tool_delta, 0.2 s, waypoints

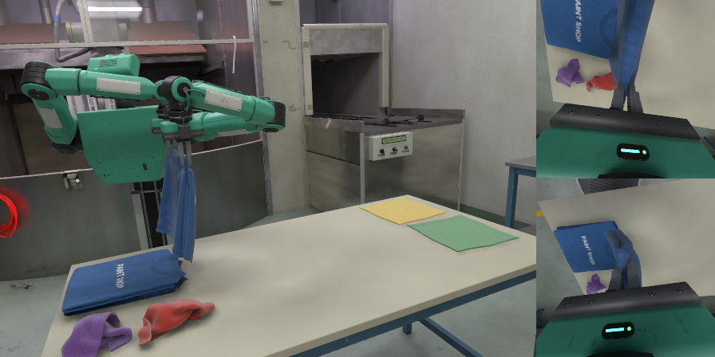R -344 181 1224, 0 100 1, 91 0 42, 8. L -258 182 1044, -4 100 8, 91 0 42, 7. Base. Camera 1383, -2 23 97, 100 7 0

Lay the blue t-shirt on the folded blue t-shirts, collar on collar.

R500500500500500500498 L500500500500500500497 B498474478
